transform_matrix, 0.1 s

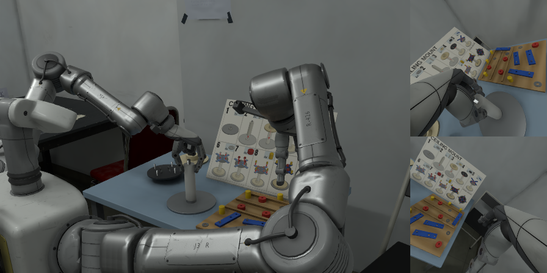R 501 -374 238, 0 0 -100, 100 0 0, 104, tips 9 -10 133, 25 112 135, 7 113 135, -11 113 131. L 562 31 122, 0 1 -100, -83 55 0, 24, tips 15 -28 134, 28 -69 135, 7 -69 135, -11 -46 60. Base. Camera -252 -830 611, 68 66 -31, 68 -73 -5
right matrix: -0.001 1.000 -0.003 0.501 1.000 0.001 0.001 -0.374 0.001 -0.003 -1.000 0.238; gripper: 0.104; thumb: 0.009 -0.010 0.133; index: 0.025 0.112 0.135; middle: 0.007 0.113 0.135; ring: -0.011 0.113 0.131
left matrix: -0.550 -0.835 0.004 0.562 -0.835 0.550 0.011 0.031 -0.012 0.002 -1.000 0.122; gripper: 0.024; thumb: 0.015 -0.028 0.134; index: 0.028 -0.069 0.135; middle: 0.007 -0.069 0.135; ring: -0.011 -0.046 0.060
base: 0.000 0.000 0.000

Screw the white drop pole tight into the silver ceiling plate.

right matrix: 0.000 1.000 -0.002 0.500 1.000 0.000 0.000 -0.375 0.000 -0.002 -1.000 0.238
left matrix: -0.833 -0.553 0.000 0.562 -0.553 0.833 0.005 0.031 -0.003 0.004 -1.000 0.120; gripper: 0.010; thumb: 0.019 -0.069 0.115; index: 0.023 -0.046 0.126; middle: 0.006 -0.048 0.125
